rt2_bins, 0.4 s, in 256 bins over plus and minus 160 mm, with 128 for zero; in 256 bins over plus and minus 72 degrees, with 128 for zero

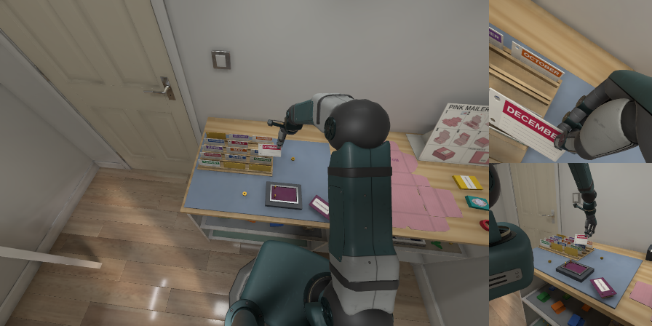R 571 304 160, -37 3 -93, 92 19 -36, 0, tips 15 43 124, 20 54 125, 4 54 125. Base. Head 26 57. Camera 2 204 875, 48 24 -84, 44 -90 0

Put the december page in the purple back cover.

0 99 97 127 115 152 123 255 128 128 128 128 128 128 128 128 128 128 128 128 128 128
